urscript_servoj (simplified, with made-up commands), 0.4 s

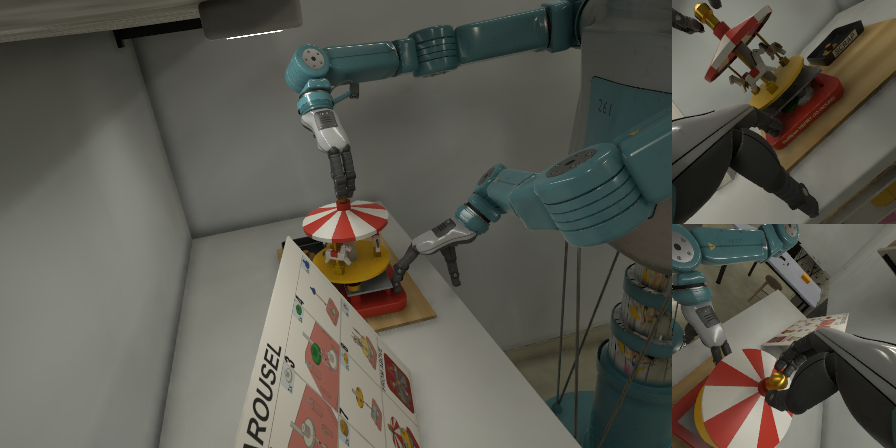R joints 89 14 -75 42 111 -82 -71, 584 -80 1041, 0 0 -100, -12 99 1, 29, tips 15 24 124, 24 69 125, 6 69 125. L joints 70 3 -109 93 17 -86 110, 447 -40 837, 17 1 -99, -98 -6 -17, 96, tips 15 12 123, 24 -106 124, 6 -106 126. Torso joints 347. Base. Camera 624 678 1338, -3 -90 -44, -99 9 -13
right: servoj([1.5559, 0.2408, -1.3111, 0.7382, 1.9399, -1.4259, -1.2413])
right: rq_move(177)
right: set_thumb([0.015, 0.024, 0.124])
right: set_index([0.024, 0.069, 0.125])
right: set_middle([0.006, 0.069, 0.125])
left: servoj([1.2191, 0.0537, -1.9045, 1.6148, 0.2913, -1.5077, 1.9280])
left: rq_move(0)
left: set_thumb([0.015, 0.012, 0.123])
left: set_index([0.024, -0.106, 0.124])
left: set_middle([0.006, -0.106, 0.126])
set_torso([0.347])
set_base([0.000, 0.000, 0.0000])

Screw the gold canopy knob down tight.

right: servoj([1.5449, 0.2985, -1.3138, 0.8507, 1.9148, -1.3505, -1.1080])
right: rq_move(239)
right: set_thumb([0.016, 0.032, 0.123])
right: set_index([0.024, 0.065, 0.125])
right: set_middle([0.007, 0.063, 0.124])
left: servoj([1.2165, 0.0549, -1.9015, 1.6078, 0.3039, -1.4966, 1.9221])
left: set_index([0.024, -0.106, 0.125])
left: set_middle([0.006, -0.102, 0.126])
set_base([0.000, 0.000, -0.0002])
